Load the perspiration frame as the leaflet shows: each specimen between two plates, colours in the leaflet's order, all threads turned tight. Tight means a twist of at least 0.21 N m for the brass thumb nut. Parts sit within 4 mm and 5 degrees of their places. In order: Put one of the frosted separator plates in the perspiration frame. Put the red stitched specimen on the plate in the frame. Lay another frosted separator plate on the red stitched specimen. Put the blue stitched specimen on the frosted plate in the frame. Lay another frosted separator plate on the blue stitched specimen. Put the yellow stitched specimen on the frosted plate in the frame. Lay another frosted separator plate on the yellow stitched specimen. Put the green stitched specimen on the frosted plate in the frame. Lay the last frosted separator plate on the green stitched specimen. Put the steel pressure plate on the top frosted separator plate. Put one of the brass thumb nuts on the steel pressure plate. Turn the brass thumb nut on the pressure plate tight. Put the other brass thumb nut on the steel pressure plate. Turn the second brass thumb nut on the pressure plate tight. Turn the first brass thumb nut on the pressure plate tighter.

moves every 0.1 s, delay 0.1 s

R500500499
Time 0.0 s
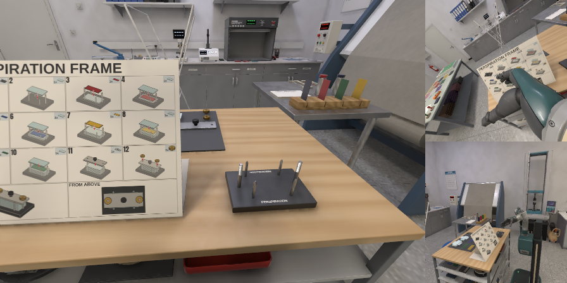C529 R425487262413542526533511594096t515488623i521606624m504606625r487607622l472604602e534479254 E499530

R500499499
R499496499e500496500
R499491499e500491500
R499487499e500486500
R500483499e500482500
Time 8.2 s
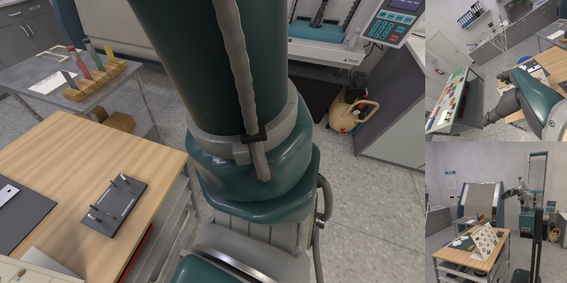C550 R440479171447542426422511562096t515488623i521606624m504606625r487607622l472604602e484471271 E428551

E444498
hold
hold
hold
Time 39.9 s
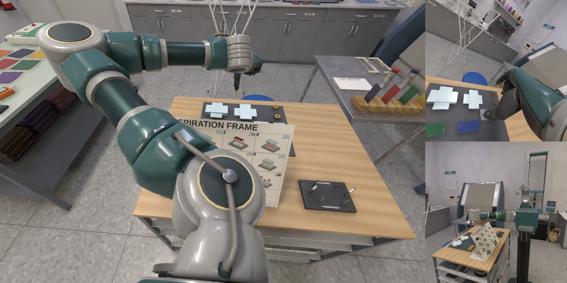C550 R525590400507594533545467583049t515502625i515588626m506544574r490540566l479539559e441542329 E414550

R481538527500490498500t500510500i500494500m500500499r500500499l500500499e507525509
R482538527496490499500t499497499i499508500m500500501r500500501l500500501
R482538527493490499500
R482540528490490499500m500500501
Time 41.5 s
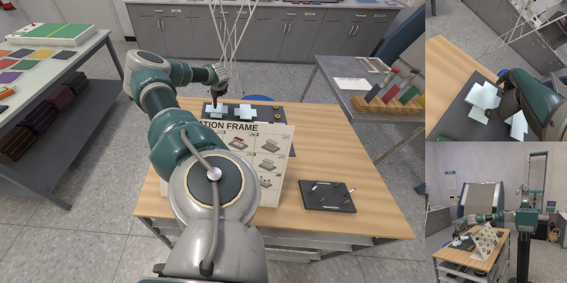C550 R504637431500600500509500600046t515505625i515588626m506544574r490540566l478539559e461554345 E414550

R500500498
R494505498
R486512499
R481517499
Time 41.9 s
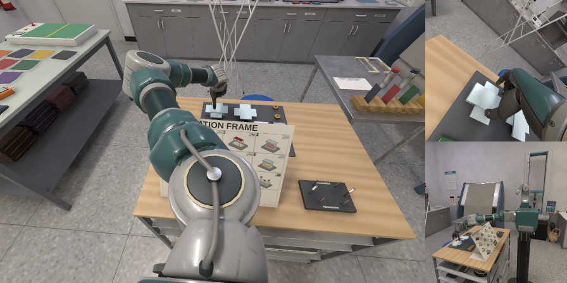C550 R501640431500600500509500600046t515505625i515588626m506544574r490540566l478539559e461555344 E414550

R480520499500501500500
R486519499
R493517499
R499513498
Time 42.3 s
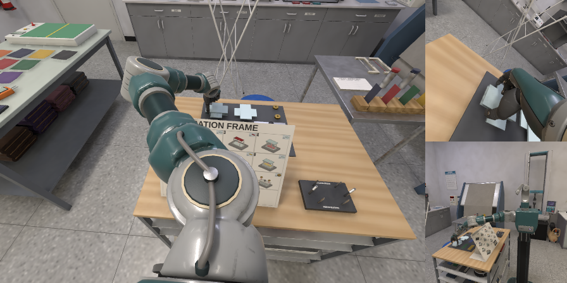C550 R495647431500600500510500600046t515505625i515588626m506544574r490540566l478539559e460558344 E414550

R501509498
R501504498
hold
hold
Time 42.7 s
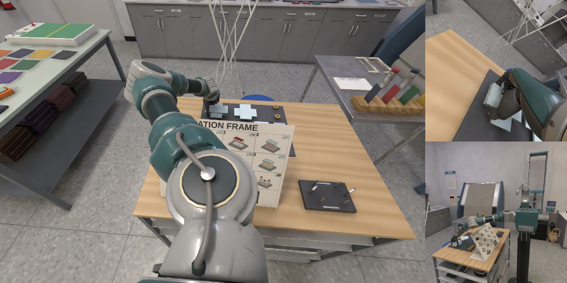C550 R495650431500600500510500600046t515505625i515588626m506544574r490540566l478539559e461560344 E414550

Rt500502500i500499500
Rt500507500i500496500
Rt500509500
Rt500503500i500496500
Rt500503500i500496500
Rt500502500i500496500
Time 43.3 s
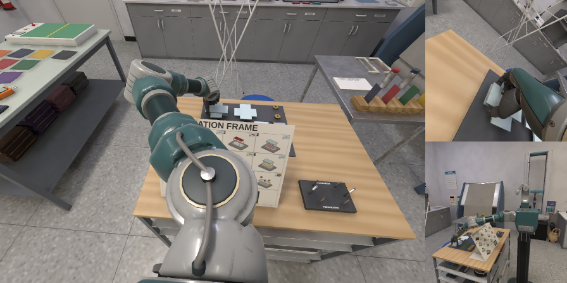C550 R495650431500600500510500600037t515512625i515584626m506544574r490540566l478539559e461560344 E414550

Rt500498500i500500499
Rt501508499i501491499m500500499r500500499l501500499
Rt502518498i502482498m500500497r500500497l501500497
Rt502526495i503475496
Rt501519497i502481497m500500497r500500497
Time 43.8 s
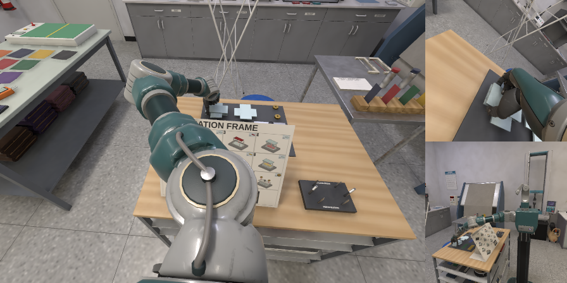C550 R495650431500600500510500600033t515514624i515580625m506544572r490540564l479539558e461560344 E414550

R498499498t501518497i501483497m500500497r500500497l501500498
R495500499t500512498i499491499m500500497l501501498
R492500499t501509499i500495500m500500497r500500497l501501498
R491500499t501507499i500498500m500500497r500500497l500500498
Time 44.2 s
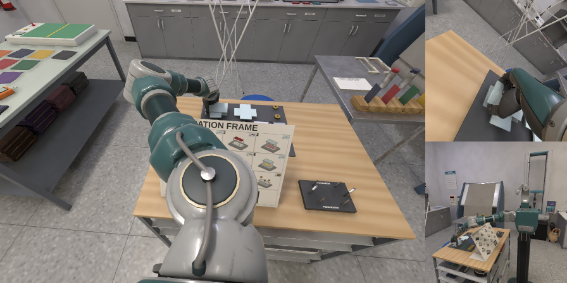C550 R493650431500600500510500600026t514517624i515573624m506544569r490540561l479540555e460560344 E414550

R491499499t501505500i500499501m500500497r500501498l500500498
R492499499t501503500i500499500l500501499
R496500499t500501500i500499500m500500501r500500501l500500501
Rt500499500m500500502
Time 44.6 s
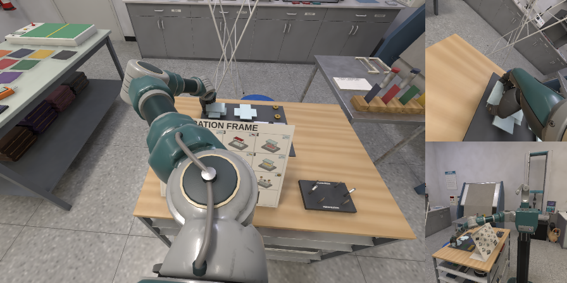C550 R490650431500600500510500600028t515516624i515575625m506544566r491541559l479540553e459560343 E414550

Ri500500499
Rt500498500i500501500
Rt500498500i500502500
Rt500494500i500506501m500500501r500500501l501500501
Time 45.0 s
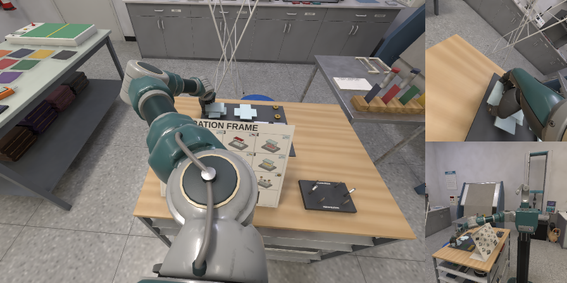C550 R490650432500600500510500600031t514515624i515576625m506544568r491540560l479540554e459560343 E414550

Rt500492500i500508501m500500504r500500503l500500502
Rt501492500i500507500m500500505r499501503l500499504
Rt501494500r499501503
R502499498t501497500m500500503r500500502
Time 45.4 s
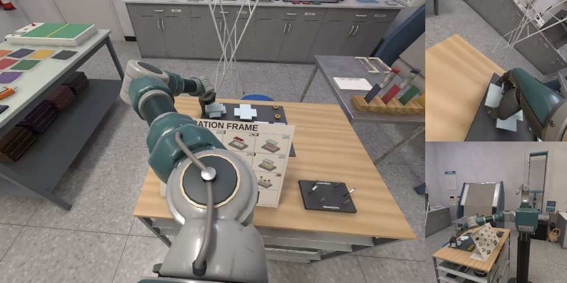C550 R490650432500600500510500600043t515507624i515584626m506544572r490540563l479539557e459560343 E414550

R506499497t501500500r500500502l500500502
R510499497r500500502
R513499497t500502500
R513499497t500503500
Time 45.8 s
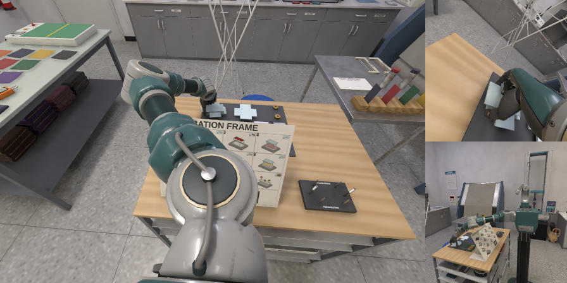C550 R492650431500600500510500600045t516505624i515585625m506544574r490540565l478539559e460560344 E414550

R509499497t499502500
R504499498
hold
Rt500502500i500496500
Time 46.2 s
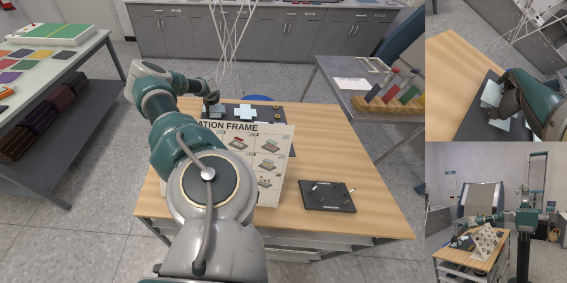C550 R495650431500600500510500600043t515507624i515585625m506544574r490541566l478539560e461560344 E414550

Rt500508500i500494500
Rt500511500
Ri500495500
Rt500502500i500494500
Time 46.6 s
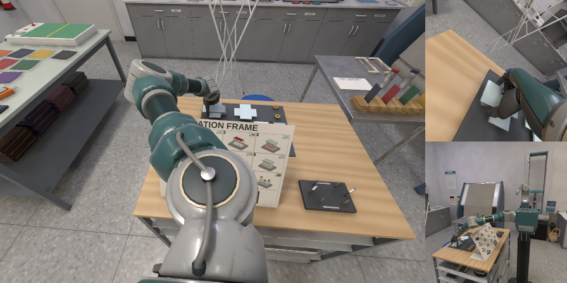C550 R495650431500600500510500600035t515513625i515582625m506544574r490541566l478539560e461560344 E414550

Rt501511499i502483498m500500497r500500498l501501498
Rt502521496i503474495r500500497
Rt502526496i503474495m500500497l501501497
Rt502528494i502476494m500500497r500500497
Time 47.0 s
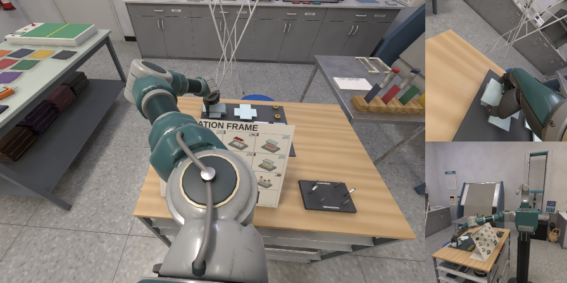C550 R495650431500600500510500600027t516516624i517571624m506544571r490541563l479540558e461560344 E414550

Rt501524495i501481496m500500497r500500497l500500498
Rt501520496i501485497m500500497l500500498
Rt501516497i501489498m500500497r500500497l500500498
Rt500512498i500493499m500500497l500501498
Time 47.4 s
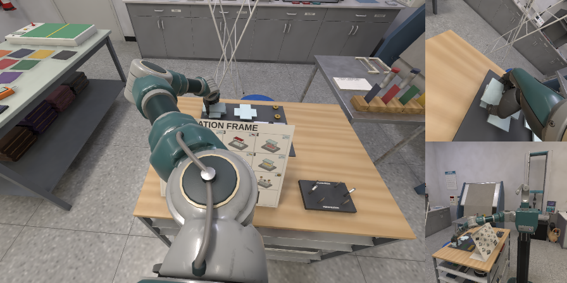C550 R495650431500600500510500600027t515516624i516571625m506544568r490541560l479540555e461560344 E414550

Rt500507499i500496499m500500498
R501499498t500503500i500498500m500500501r500500501l500500501
Rt500499500i501500500
Rt500499500i500501500
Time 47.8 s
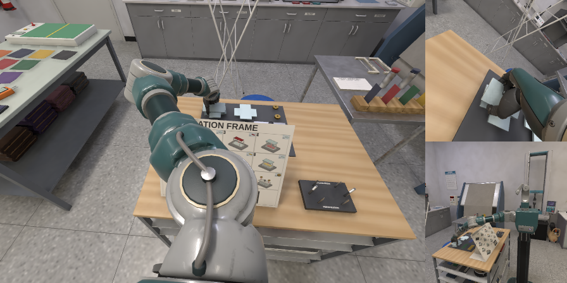C550 R495650431500600500510500600029t515515624i516573625m506544568r490541560l478540555e461560344 E414550

Rt500498500i500502500
Rt501498500i500502500
Rt501494500i500507500m500500501r500500501l500500501
Rt501488500i500515501m500499503r500500502l500500502
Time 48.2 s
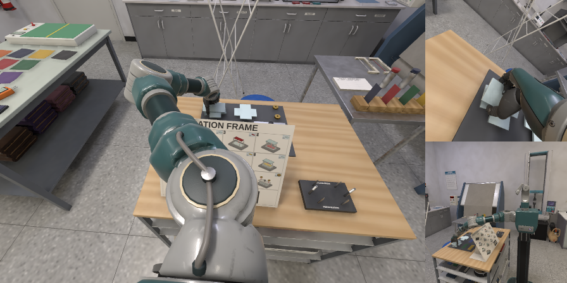C550 R495650431500600500510500600033t515513624i516576625m506545569r490541561l478540555e461560344 E414550

Rt500485500i499517501m500499504r500499503
Rt500487499i499511500m500499504r500499503l500500502
Rt499497500i499503500m500500503r500500502
Rt500503500i500499500r500500502
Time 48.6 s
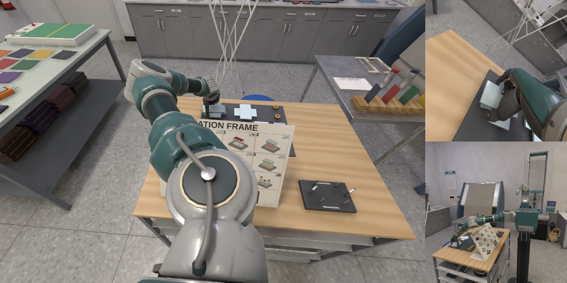C550 R495650431500600500510500600055t515498624i515592625m506543573r490540564l478540558e461560344 E414550

Rl501500501
Rt500503500r500500502l501499502
hold
Rt500501500
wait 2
R498498497501495500500t500503500
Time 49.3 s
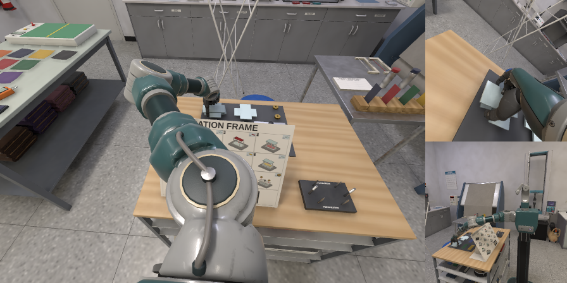C550 R495650431500600500510500600049t515503624i515591626m506544574r490540566l479539560e461560344 E414550

R496497496501491500500t500508500i500495500m500500499r500500499l500500499
R497498496500493500500t500502500i500499500m500500501l500499500
Rt500499500r500501500l500499500
Rt500496500m500500501l500500501
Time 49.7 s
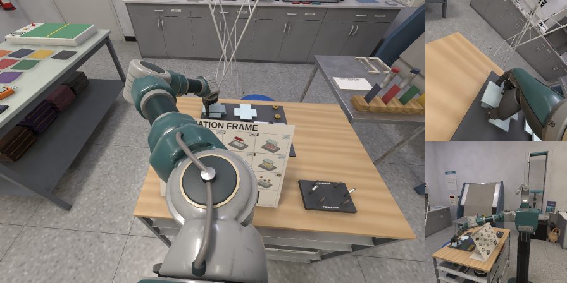C550 R493650430500600501501499600044t515508624i515588626m506544574r490540566l479539559e461560344 E414550

hold
Rt500505500i500496500l500501500
hold
Rr500499500
Rt500504500i500496500
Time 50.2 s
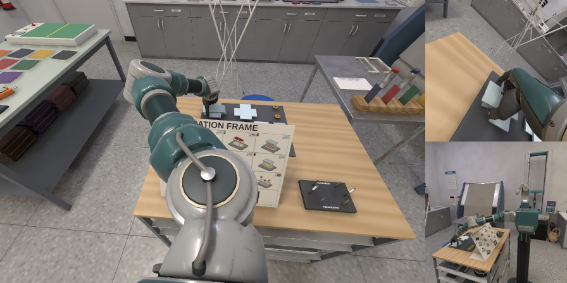C550 R493650430500600501501499600041t515509624i515586626m506544575r490541566l478539560e461560344 E414550

Ri500496500
Rt499500500i500501500
Rt500505500i500496500m500500499r500500499l501500499
Rt500511499i500491499m500500497r500500497l501500497
Rt501514499i501487499
Rt501512499m500500497r500500497
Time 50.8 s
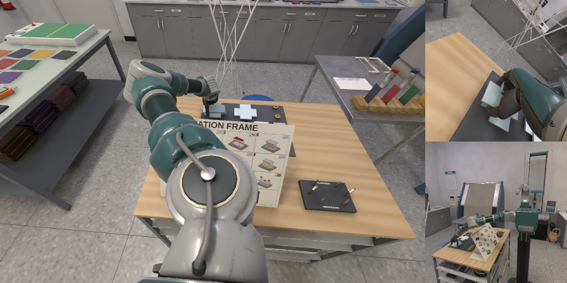C550 R493650430500600501501499600035t515513624i515582625m506544573r490540564l479539558e461560344 E414550

R499499499t501510499i501490499m500500497r500500497l500500498
R497499499t500507500i500493500m500500497r500500497l500500498
R494499498t500505500i500495500m500500497r500500497l500500498
R493499498t500504500i500496500m500500497r500501498l500501498
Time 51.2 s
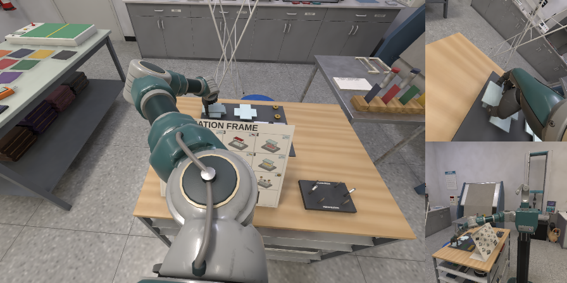C550 R492650430500600501501499600035t515513624i515582626m506544569r491540561l479540555e460560344 E414550

R494499498t500503500i500497500l500501499
Rm500500501r499501501l500500501
Rt501503500
Rt501504500i500496500m500500502
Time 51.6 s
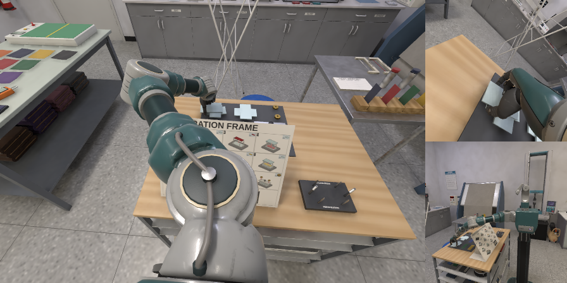C550 R490650430500600501501499600035t514513625i515583626m506544568r490540560l479540555e459559343 E414550

Rt501506500i501495500
Rt500503500i500497500
Rt499500500i499500500m500500499
Rt500499500i500501500
Rt500498500i500502500
Rt500497500i500502500
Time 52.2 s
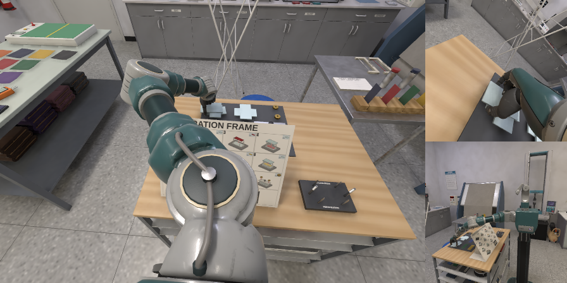C550 R490650430500600501501499600039t514511625i515585626m506544568r490541561l478540555e459559343 E414550

Ri500502500
R502499498i500501500
R505499498t500498500i500499500m500500502r500500501l500500501
R507499498i500499500m500500504r500500502l500500502
R508499498m500500505r500499503
R506499499m500500504r500500502l500500502
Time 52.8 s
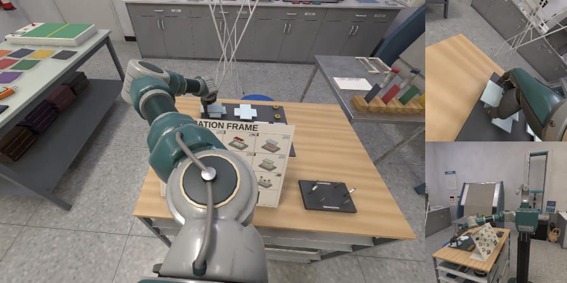C550 R492650430500600501501499600041t515509625i515585626m506544571r490540562l478540557e460559344 E414550

Rr500500502
Rr500500502l501500501
R501499498m500500501l501500501
Rt500504500i500495500l501499501
Rt500509500i500490500r500500501
